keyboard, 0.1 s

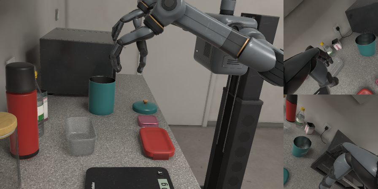R -47 168 1225, 0 100 0, -99 0 -14, 96, tips 17 -13 122, 29 106 124, 6 107 125, -18 107 121. L -22 198 814, -1 100 1, 100 1 -2, 48, tips 17 -13 124, 26 -77 125, 6 -77 125, -15 -77 121. Camera 450, 3 33 94, 100 -9 0

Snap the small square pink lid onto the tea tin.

L> a20 f7 w4 e1 x14 thumb 0 -2 0 index 0 -1 0 middle 0 -2 0 ring -1 -1 0
